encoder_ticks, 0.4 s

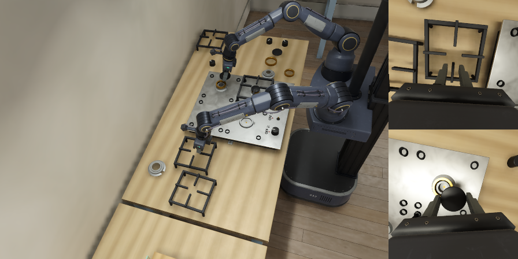R joints -20 66 12 52 -35 63 23, 635 48 935, 20 5 -98, 29 -96 1, 60. L joints 30 51 1 44 -13 64 -26, 607 537 921, 21 1 -98, 4 -100 0, 26. Torso joints 520. Base. Camera 201 1274 2180, 30 -53 -80, -93 -35 -12
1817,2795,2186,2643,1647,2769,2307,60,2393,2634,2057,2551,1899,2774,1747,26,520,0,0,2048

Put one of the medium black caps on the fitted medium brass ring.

1784,2879,2185,2513,1652,2808,2296,45,2393,2633,2057,2552,1899,2774,1747,26,520,0,0,2048
